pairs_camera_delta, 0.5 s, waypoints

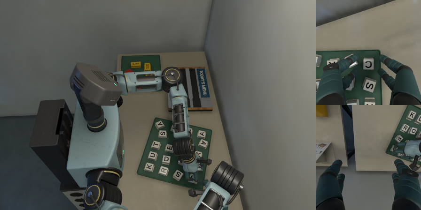R 181 324 833, 0 60 80, -8 -80 60, 112, tips 19 -66 131, 19 66 131, -19 66 131, -19 -66 131. L 174 304 1119, 35 65 67, -29 76 -58, 44, tips 19 30 131, 19 -30 131, -19 -30 131, -19 30 131. Base. Camera 1162, 0 -60 -80

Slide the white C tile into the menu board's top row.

R: position x=+0 y=+0 z=+0 rotation rx=-0.1 ry=+0.1 rz=+0.0 thumb thumb_x=+0 thumb_y=+0 thumb_z=+0 index index_x=+0 index_y=+0 index_z=+0 middle middle_x=+0 middle_y=+0 middle_z=+0 ring ring_x=+0 ring_y=+0 ring_z=+0 | L: position x=+0 y=+11 z=+15 rotation rx=+0.1 ry=+0.7 rz=+0.1 grip=-1 thumb thumb_x=+0 thumb_y=+1 thumb_z=-1 index index_x=+0 index_y=+0 index_z=+0 middle middle_x=+0 middle_y=+1 middle_z=+0 ring ring_x=+0 ring_y=+0 ring_z=-1 | base forward=+0 left=+0 turn_left=+0.0
